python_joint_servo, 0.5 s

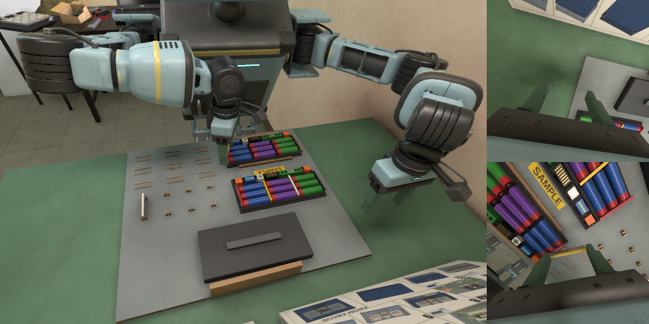R joints 140 19 -98 120 -76 80 25, 369 -30 78, 0 -1 -100, 96 -29 0, 67. L joints 125 42 -83 81 91 -100 -134, 596 285 99, 0 0 -100, 11 -99 0, 69. Torso joints 343. Base. Camera 879 -70 546, -70 12 -71, 14 99 3
right.servo_j([2.445, 0.334, -1.714, 2.095, -1.322, 1.397, 0.440])
right.gripper.move(0.067)
left.servo_j([2.181, 0.731, -1.443, 1.409, 1.584, -1.746, -2.346])
left.gripper.move(0.069)
torso.move(0.343)
base.move(0.000, 0.000, 0.000)

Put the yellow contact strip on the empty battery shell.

right.servo_j([2.406, 0.093, -1.670, 2.035, -1.347, 1.377, 0.216])
right.gripper.move(0.064)
